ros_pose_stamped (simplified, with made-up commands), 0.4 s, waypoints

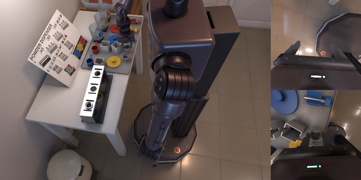R 260 -403 810, -1 0 -100, -100 -2 1, 42. L 116 273 472, 0 0 -100, 0 -100 0, 110. Base. Camera 168 521 1807, 4 -50 -87, -100 2 -6
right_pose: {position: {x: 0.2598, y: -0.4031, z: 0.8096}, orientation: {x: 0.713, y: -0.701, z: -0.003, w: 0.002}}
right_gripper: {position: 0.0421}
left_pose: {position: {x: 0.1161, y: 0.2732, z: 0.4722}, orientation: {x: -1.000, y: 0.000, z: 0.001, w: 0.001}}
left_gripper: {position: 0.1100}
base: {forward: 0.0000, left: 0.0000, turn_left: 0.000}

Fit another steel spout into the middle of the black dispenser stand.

right_pose: {position: {x: 0.2883, y: -0.3496, z: 0.8766}, orientation: {x: 0.702, y: -0.713, z: -0.004, w: 0.002}}
right_gripper: {position: 0.0323}
left_pose: {position: {x: 0.1159, y: 0.2735, z: 0.4721}, orientation: {x: -1.000, y: 0.000, z: 0.001, w: 0.001}}
base: {forward: -0.0001, left: 0.0001, turn_left: 0.000}
